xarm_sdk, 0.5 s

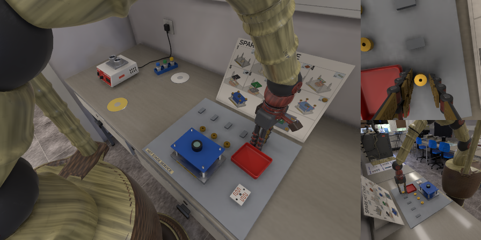R 473 450 33, 0 0 -100, 65 76 0, 33. Base. Camera 335 0 615, -25 64 -73, 96 25 -10
arm.set_servo_cartesian([473.2, 450.3, 32.6, -179.9, 0.1, 139.1])
arm.set_gripper_position(215)
base.move(0.0, 0.0, 0.0)

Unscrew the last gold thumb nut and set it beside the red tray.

arm.set_servo_cartesian([472.5, 450.2, 35.8, -179.9, 0.2, 139.3])
arm.set_gripper_position(308)
base.move(0.1, -0.1, 0.0)
